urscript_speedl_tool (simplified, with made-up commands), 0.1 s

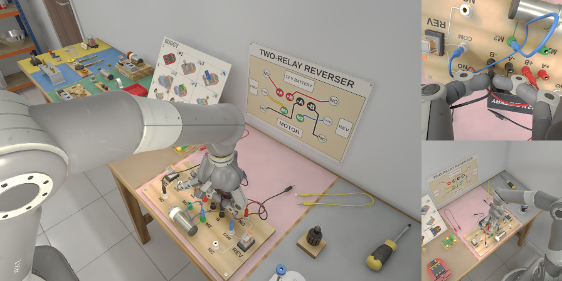R 9 631 455, 0 100 0, -80 0 60, 3, tips 0 -15 158, 30 125 157, 0 11 160, -30 125 157. Base. Camera 1553, -2 66 75, 100 3 0

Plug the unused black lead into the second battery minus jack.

speedl(in_tool([0.000, 0.000, 0.000, 0.00, 0.00, 0.00]), a=5)
rq_move(255)
set_thumb([0.000, 0.010, -0.004])
set_index([0.000, 0.000, 0.000])
set_middle([0.000, -0.014, 0.001])
set_ring([0.000, 0.000, 0.000])
set_base([0.000, 0.000, 0.00])
